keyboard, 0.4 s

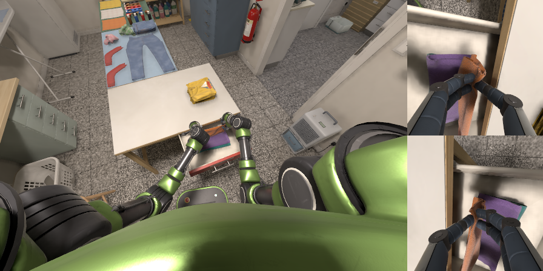R 140 806 488, -10 96 24, 54 26 -80, 0, tips 0 -9 146, 12 8 146, -12 8 147. L -56 807 426, -6 97 25, -36 -26 90, 1, tips 0 7 144, 12 -8 146, -12 -12 147. Base. Head -9 63. Camera 1634, 0 89 45, 100 0 0

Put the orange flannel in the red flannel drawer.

R> d5 f1 s14 k2 x1 L> d6 f1 s14 k2 l1 x1
